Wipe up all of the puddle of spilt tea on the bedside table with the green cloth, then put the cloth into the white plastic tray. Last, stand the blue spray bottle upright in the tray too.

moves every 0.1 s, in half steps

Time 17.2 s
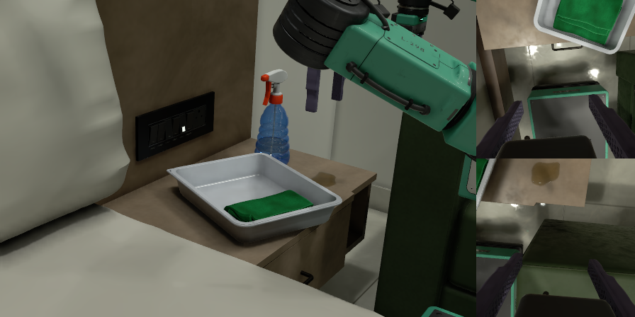C521 R595587609500600500558500582080e663544583 L540576523500600500558500582080e526528450

R500498497 L500498497
R488502491500494500500
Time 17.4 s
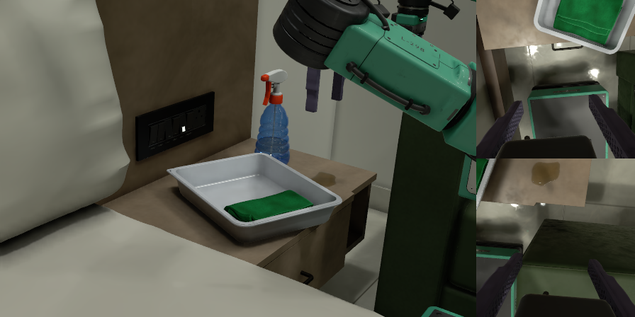C521 R595587609500600500557500582080e663544583 L540576522500600500558500582080e526528450

R470508480501486502500
R449516468501476504500
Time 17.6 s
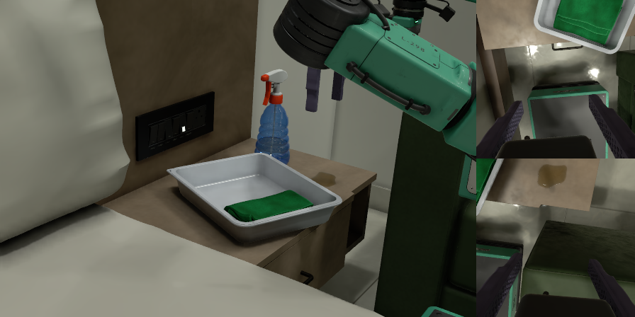C521 R591588606500600500552500586080e662543583 L540576522500600500558500582080e526528450

R433520457501468504500
R424524452499466506500
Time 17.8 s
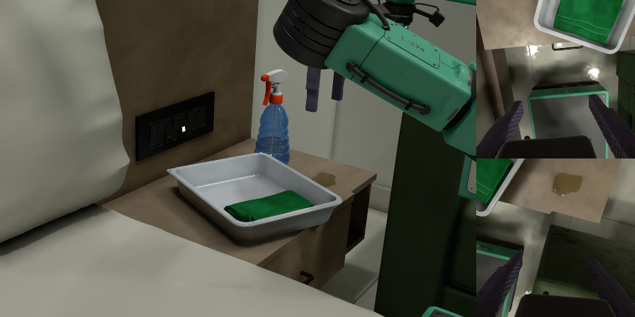C521 R583591602498600500541501591080e658541584 L540576522500600500558500582080e526528450

R421524451499464506500
R421524451500464507500e444472502
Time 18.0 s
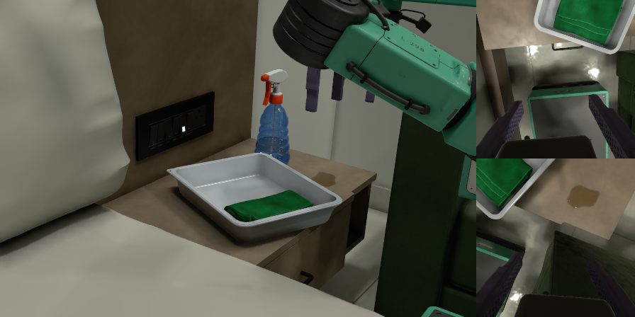C521 R575594597497600499528502596080e652538585 L540576522500600500558500582080e526528450

R421526451500464507500
R423526450500464507500
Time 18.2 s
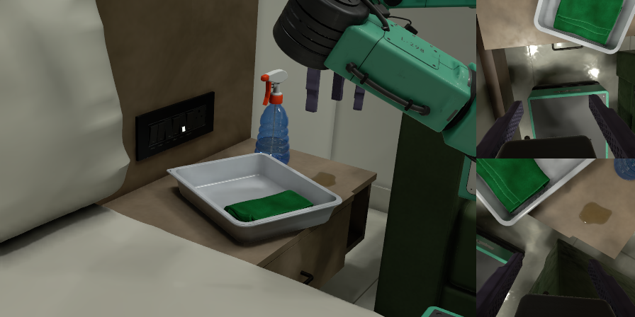C521 R567597592495600499515502599080e646535585 L540576522500600500558500582080e526529450

R423530450500462507500
R421536451500462507500
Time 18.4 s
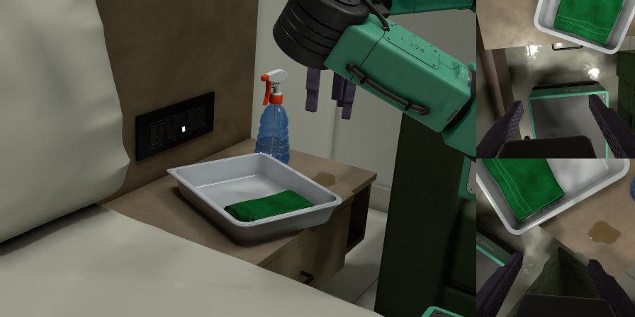C521 R558600587494600498501502600080e639534585 L540576522500600500558500582080e526529450

R421542451500464507500
R425550453500464507500e427504489
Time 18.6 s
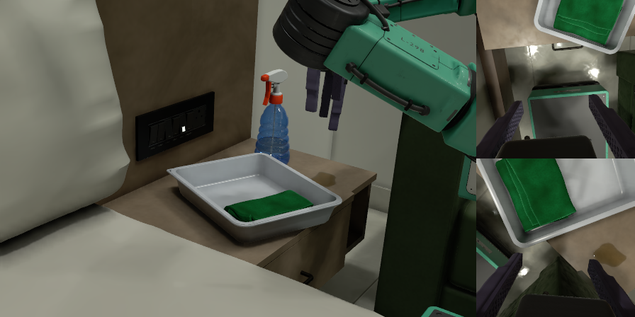C521 R550605582492600497488502599080e631535584 L540576522500600500558500582080e526529450

R427556455500464507500
R429564455500464507500
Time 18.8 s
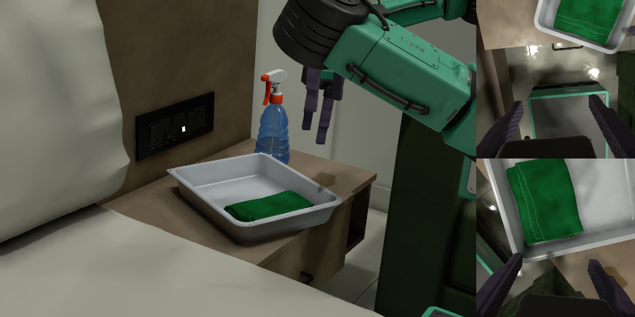C521 R542612577491600496475502597080e623535583 L540576522500600500558500582080e526528450

R433572457499466506500
R437576462499470506500
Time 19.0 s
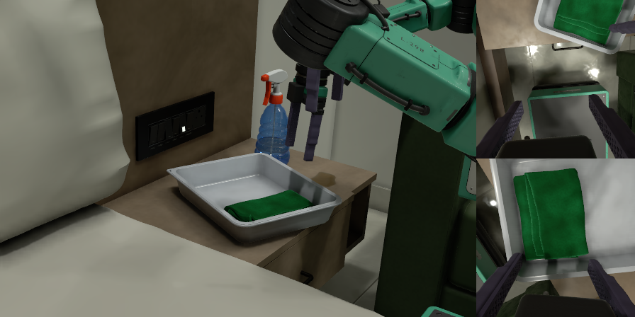C521 R535620573491599494463502593080e615539581 L540576522500600500558500582080e526528450

R444580465500472507500
R454572472500476507500e452540479
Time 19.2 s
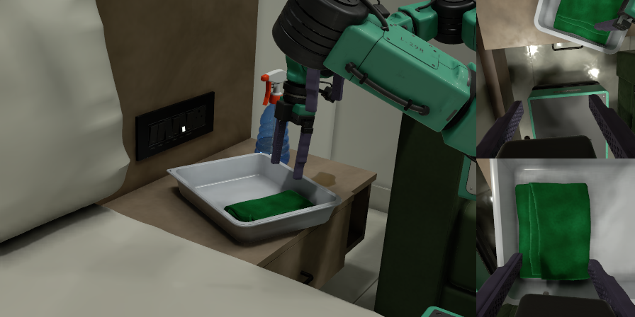C521 R530629569490599493454501589080e608544579 L540576522500600500558500582080e526528450

R467558479499482506500e464534482
R479536488501488504500e475522486
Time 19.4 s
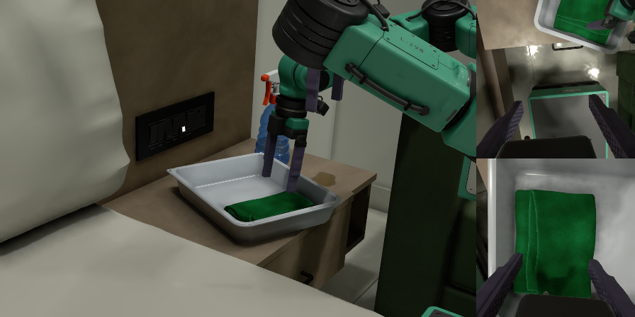C521 R527634567489599492449501586080e604548577 L540576522500600500558500582080e526528450

hold
hold
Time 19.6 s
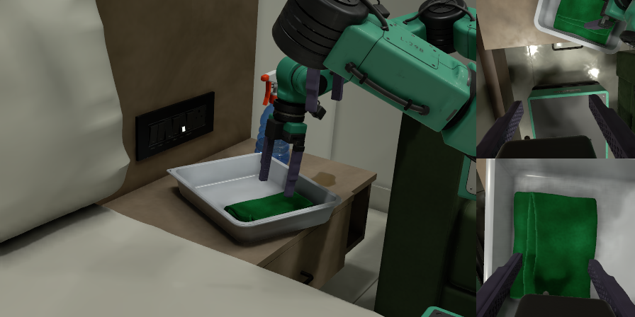C521 R526635567489599492448500585080e602549576 L540576522500600500558500582080e526528450

hold
hold
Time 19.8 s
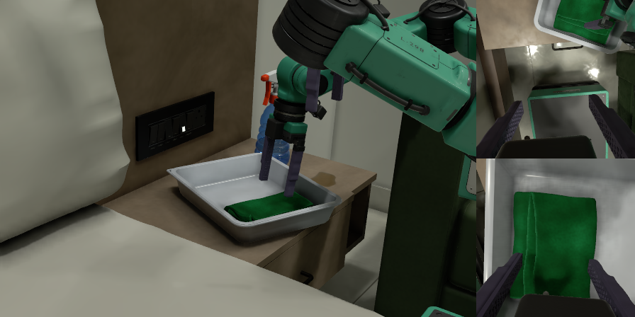C521 R526635567488599493448500585080e603549576 L540576522500600500558500582080e526528450

hold
hold
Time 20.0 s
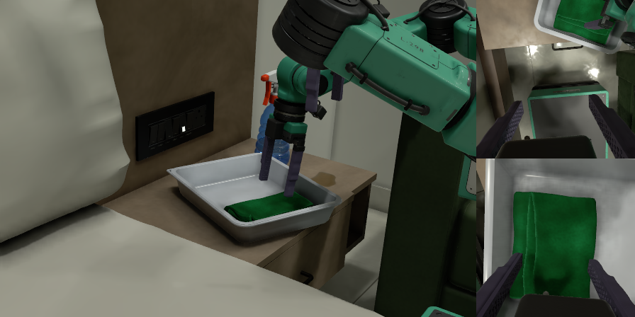C521 R526635567488599493448500585080e603549576 L540576522500600500558500582080e526528450

hold
hold
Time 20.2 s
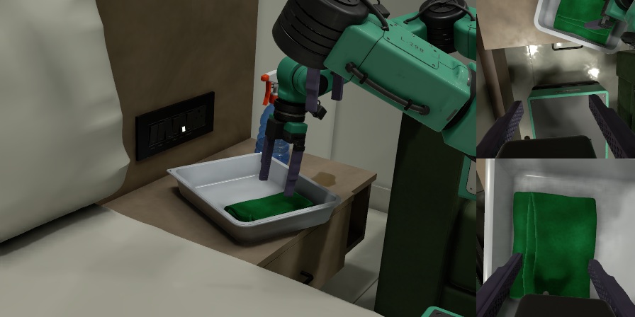C521 R526635567488599493448500585080e603549576 L540576522500600500558500582080e526528450

R499516498
R498536497
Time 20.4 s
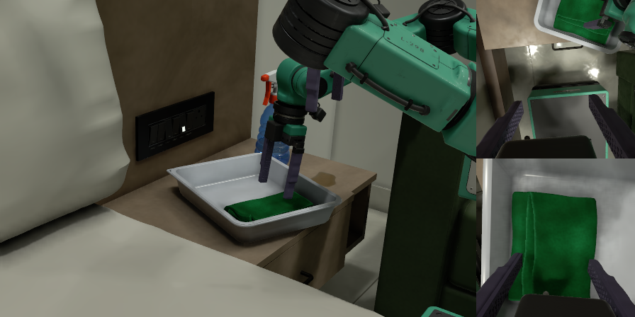C521 R526638567488599493448500585080e602549576 L540576522500600500558500582080e526528450

R495550494
R494550495
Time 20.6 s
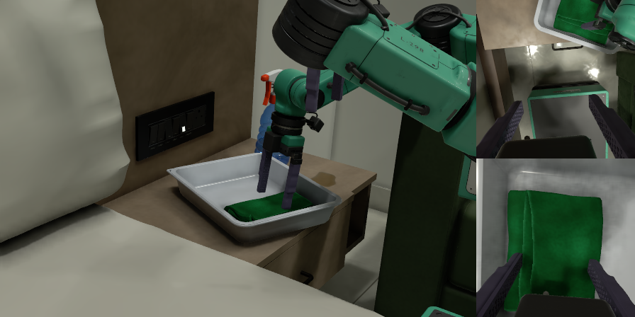C521 R525643566489599492448500585080e601553575 L540576522500600500558500582080e526528450

R495544496
R495532496501502502485
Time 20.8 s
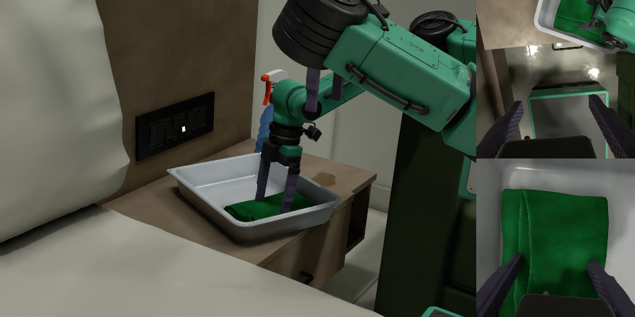C521 R524648566489599493448500585080e599556574 L540576522500600500558500582080e526528450

R496518498
R502510499500500500490
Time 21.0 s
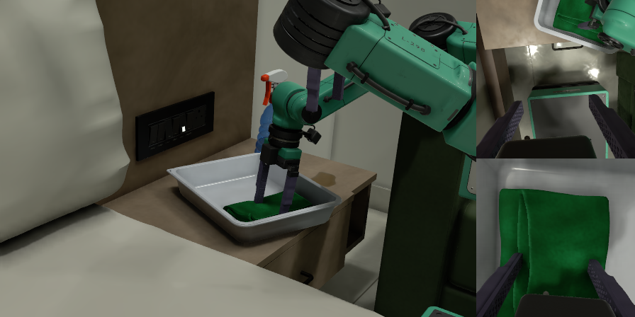C521 R524648566488599493449499586080e599557573 L541576522500600500558500582080e526528450

R502510499499500498490
R502512499499500498490
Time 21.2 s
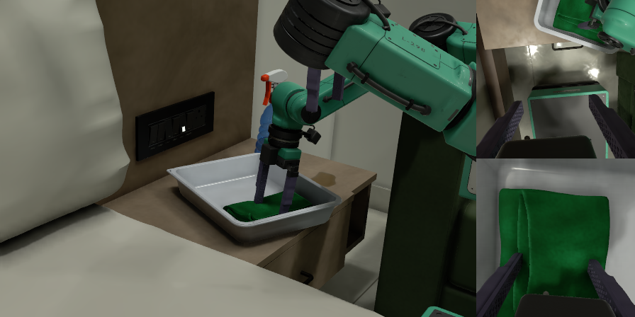C521 R524648566488599493449499586073e599557573 L540576522500600500558500582080e526528450

hold
R505512496499500498490
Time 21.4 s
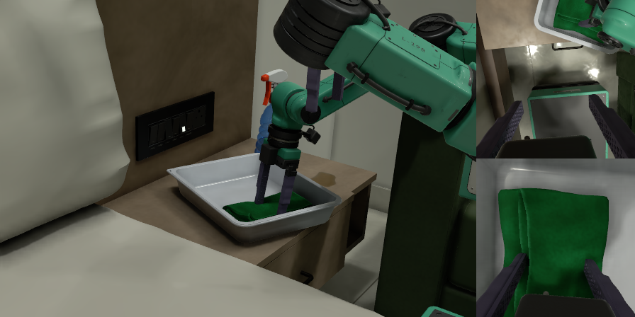C521 R524648566488599494448499586061e598557573 L540576522500600500558500582080e526528450

R505512496497500500490
R505510496497500500490
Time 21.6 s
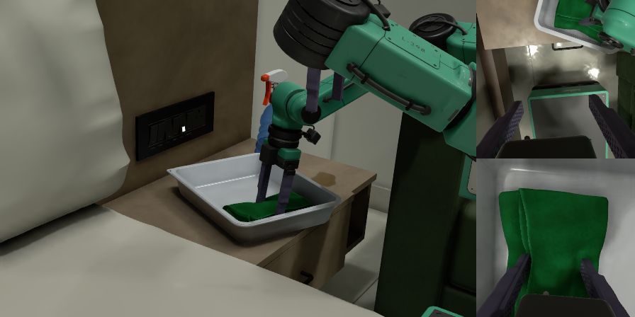C521 R524648566487599493449499586052e599557573 L540576522500600500558500582080e526528450

R505510496499500498490
R506504498499500498490
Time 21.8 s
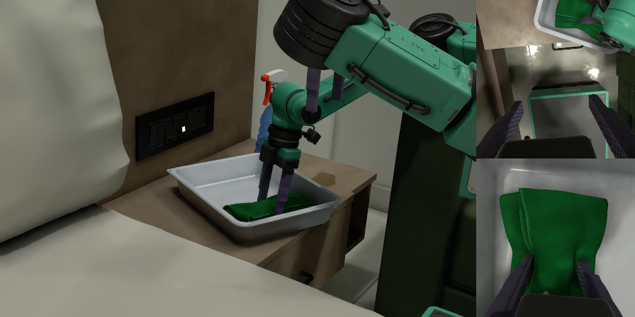C521 R523648566487599494449499586043e599557573 L540576522500600500558500582080e526528450

R506484498499498498490
R508456501499500498490e508472507
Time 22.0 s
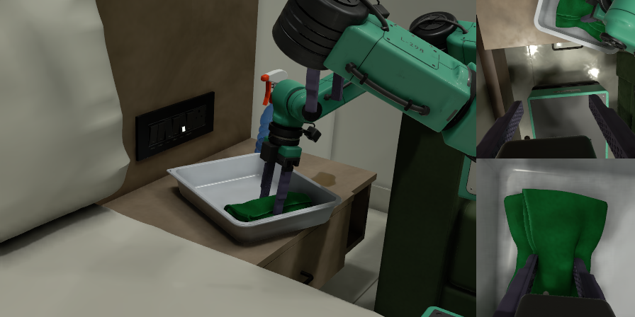C521 R524646566488599493448500585033e599556574 L540576522500600500558500582080e526529450

R509424508499502498490e516456511
R512404516500506500490e526448515
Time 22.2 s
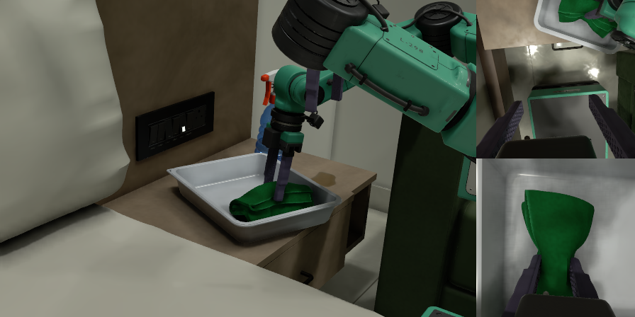C521 R525637568488599493449500586025e601552575 L540576522500600500558500582080e526529450

R524404532500516500490
R534416549499526498490
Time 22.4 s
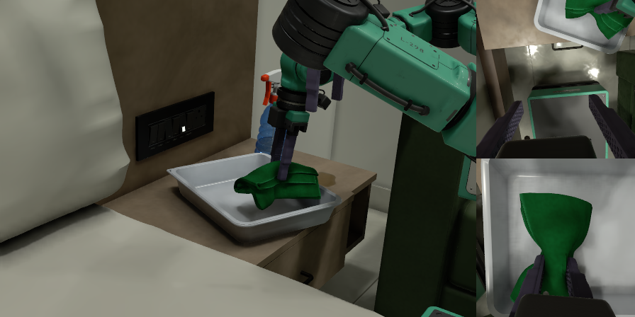C521 R528628572487599494456499590020e605546577 L540576522500600500558500582080e526528450

R542436563499532498490
R545454571499534498490
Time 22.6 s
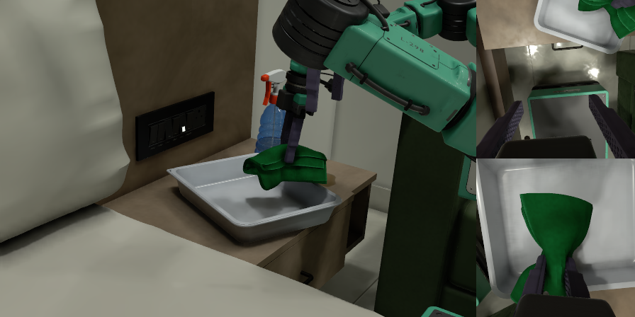C521 R532622579486599495467500594019e611543580 L540576522500600500558500582080e526528450

R548472574499536498490e549486519
R549484573499538498490e544488515
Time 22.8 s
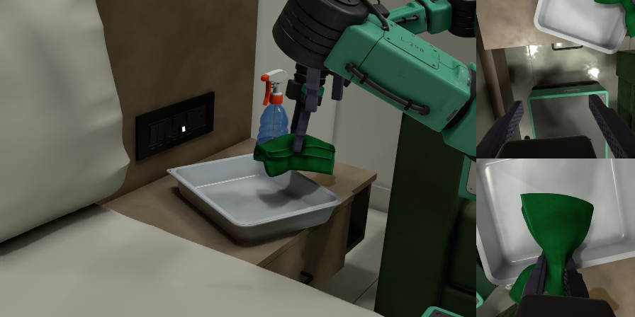C521 R537619587486599497480500598018e617541582 L540576522500600500558500582080e526528450

R549492573502538499491
R548494571502536499491
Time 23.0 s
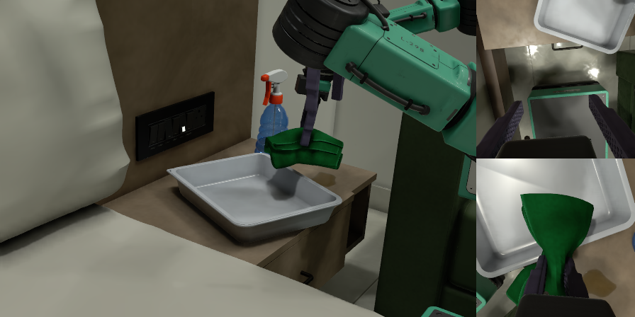C521 R542619594486599499493500600018e622541584 L540576522500600500558500582080e526528450

R539496559500528500500
R527496542500522500500
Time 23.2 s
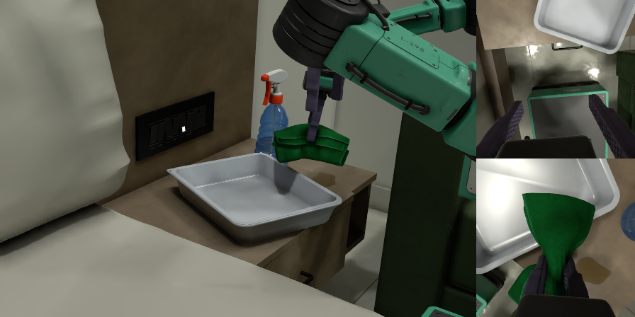C521 R546619600485599500502501600018e625541585 L540576522500600500558500582080e526528450

R515498524
R506498508502506499500
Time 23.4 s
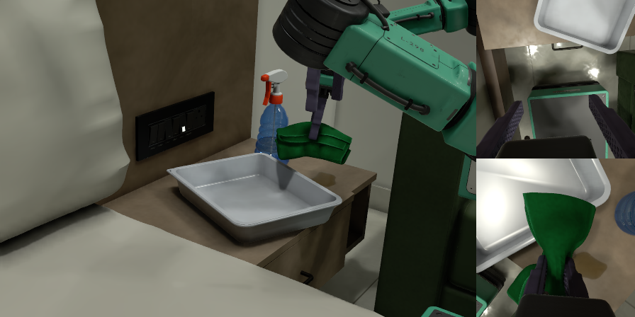C521 R547619602486599500505500600018e627542586 L540576522500600500558500582080e526528450

R502498499
hold
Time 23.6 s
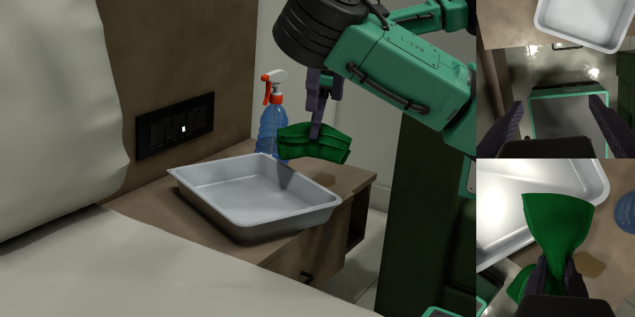C521 R547619602486599501505500600018e627542585 L540576522500600500558500582080e526528450

R500498497500502500500
hold
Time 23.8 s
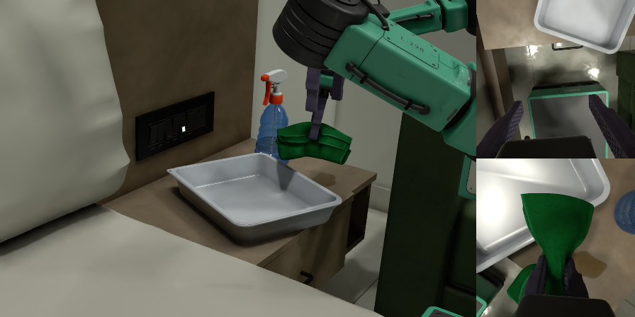C521 R547619602486599501505500600018e627542585 L540576522500600500558500582080e526528450

hold
hold
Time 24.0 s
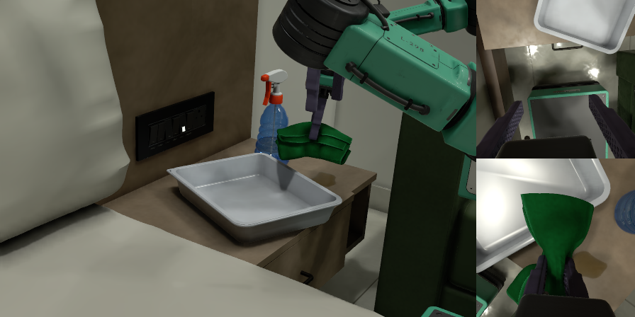C521 R547619602486599501505500600018e627542585 L540576522500600500558500582080e526528450

hold
R500498497
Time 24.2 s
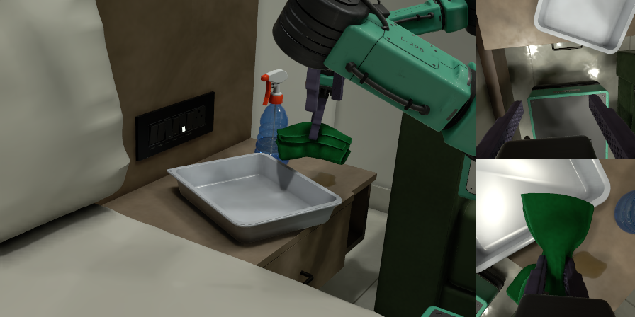C521 R547619602486599501505500600018e627542585 L540576522500600500558500582080e526528450

hold
hold
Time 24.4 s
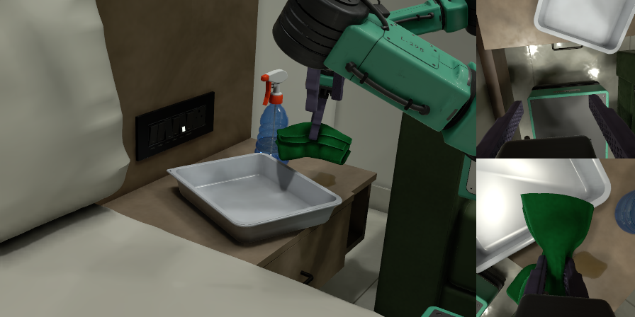C521 R547619602486599501505500600018e627542585 L540576522500600500558500582080e526528450

hold
hold
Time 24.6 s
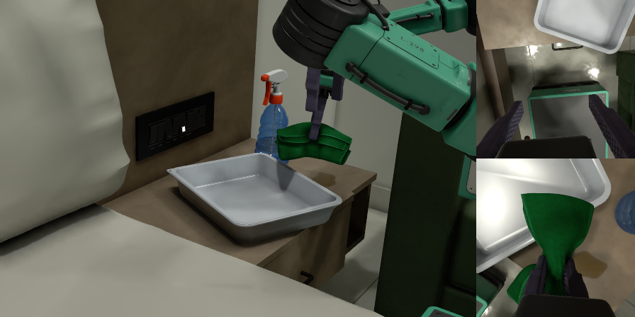C521 R547619602486599501505500600018e627542585 L540576522500600500558500582080e526528450

hold
hold
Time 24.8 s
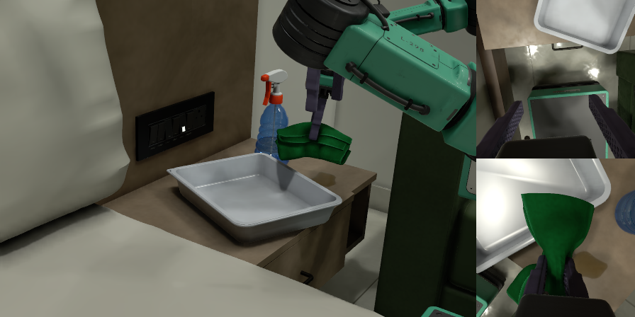C521 R547619602486599501505500600018e627542585 L540576522500600500558500582080e526528450

R514498519500512500500
R528500541500524500500
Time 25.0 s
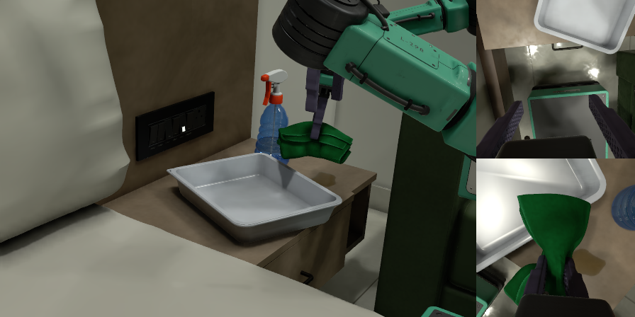C521 R549619605486599501510500599018e627542586 L540576522500600500558500582080e526528450

R544504562500532500500e524502505
R552506573500538500500
